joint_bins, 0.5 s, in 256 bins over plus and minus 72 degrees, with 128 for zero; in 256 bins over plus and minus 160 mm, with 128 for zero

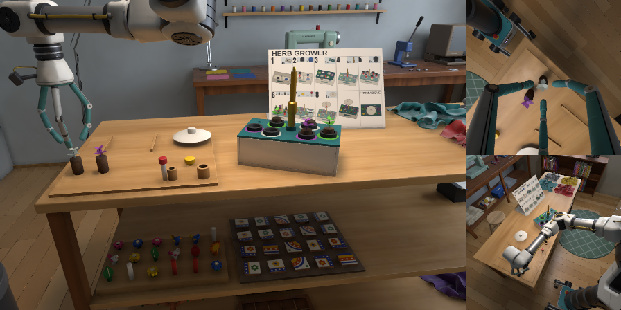R joints 62 18 -83 98 63 -92 66, 525 34 107, 0 0 -100, 98 21 0, 46, tips 0 -30 199, 25 15 199, -25 14 199. Torso joints 507. Base. Camera -301 -303 408, 91 -9 -41, -11 -99 -2

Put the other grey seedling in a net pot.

124 127 125 123 124 133 126 68 128 128 128 128 128 128 128 128 128 128 128 128 128
